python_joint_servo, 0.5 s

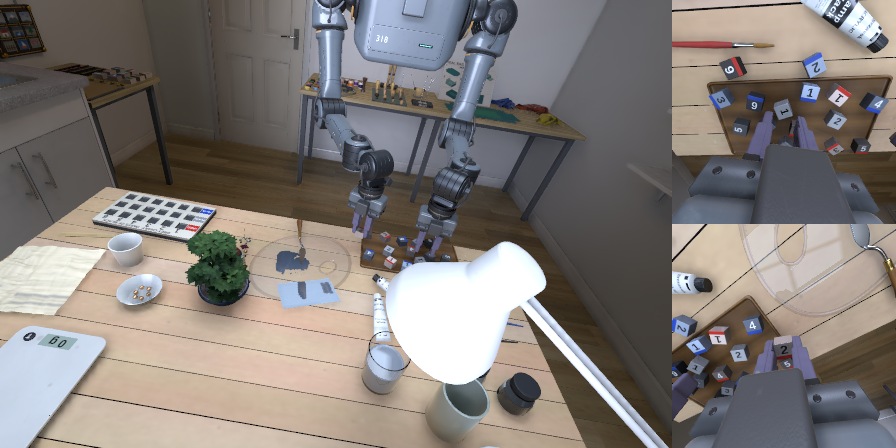R joints 13 -6 -21 80 -20 -94 64, 469 -42 71, 0 0 -100, -38 -93 0, 24. L joints 15 -4 -7 78 -26 -95 20, 504 143 70, -1 0 -100, -23 -97 0, 32. Torso joints 521. Base. Camera 1200 -112 616, -80 -1 -59, -10 99 13
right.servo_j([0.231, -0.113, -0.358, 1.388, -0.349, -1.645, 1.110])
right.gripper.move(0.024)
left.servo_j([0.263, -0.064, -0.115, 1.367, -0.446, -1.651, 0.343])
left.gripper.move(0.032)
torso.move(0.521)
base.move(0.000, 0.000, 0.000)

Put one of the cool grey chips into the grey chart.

right.servo_j([0.195, -0.092, -0.226, 1.445, -0.507, -1.669, 0.860])
right.gripper.move(0.000)
left.servo_j([0.375, -0.092, -0.200, 1.210, -0.394, -1.603, 0.383])
